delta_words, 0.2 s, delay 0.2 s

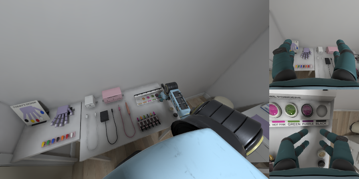R 261 672 462, 5 97 25, 94 -14 31, 29, tips 19 -23 131, 19 22 131, -19 23 131, -19 -23 131. L -474 204 76, -21 37 91, 95 -14 28, 112, tips 19 66 131, 19 -66 131, -19 -66 131, -19 66 131. Base. Head -33 50. Camera 1536, 0 76 64, 100 0 0

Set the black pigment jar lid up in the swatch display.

R right 41 up 2 near 73 tipaway 1 tipright 3 open 2t500499500i500501500m500501500r500500500 L left 1 down 1 away 1 tipaway 0 B500500500
